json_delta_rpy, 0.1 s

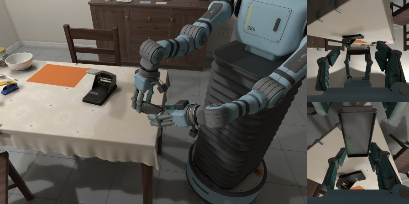R 562 -142 145, 5 -18 -98, 98 20 2, 54. L 542 -56 141, 19 -87 -46, 98 22 0, 84. Camera 925 398 666, -48 -62 -62, -80 61 1

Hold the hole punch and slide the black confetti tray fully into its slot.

{"right": {"grip": 0.41}, "left": {"position": {"x": 1.8, "y": -4.4, "z": -0.8}}}
